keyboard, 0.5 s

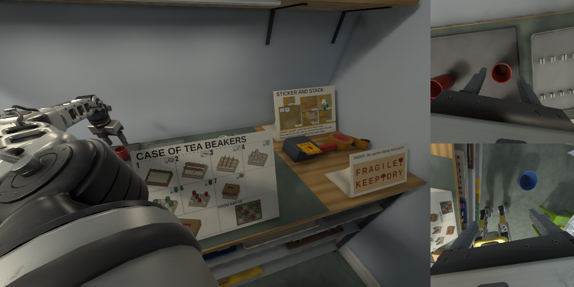R 365 123 -38, 0 100 0, 61 0 -79, 110. L -447 423 575, 2 98 20, 100 0 -9, 66. Base. Head 52 36. Camera 526, 0 59 80, 100 0 0

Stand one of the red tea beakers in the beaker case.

L> f12
